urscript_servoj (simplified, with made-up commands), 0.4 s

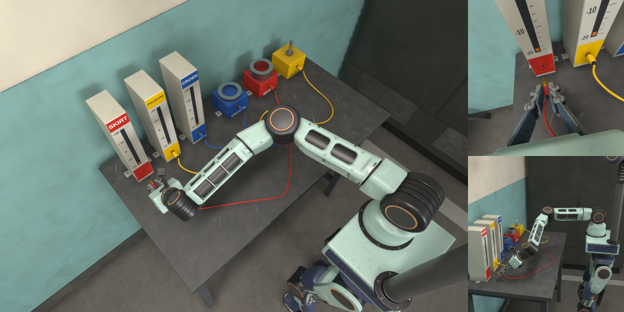R joints -5 88 69 85 45 -75 104, 636 393 67, 74 0 -68, 1 -100 0, 13. Torso joints 438. Base. Camera 83 504 1054, 40 -34 -85, -66 -75 -1
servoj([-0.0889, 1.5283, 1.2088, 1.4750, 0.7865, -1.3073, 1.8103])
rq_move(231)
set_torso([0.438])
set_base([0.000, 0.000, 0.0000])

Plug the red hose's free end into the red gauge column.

servoj([-0.0895, 1.5299, 1.2072, 1.4489, 0.7894, -1.2884, 1.7933])
rq_move(255)
set_base([0.000, 0.000, 0.0002])
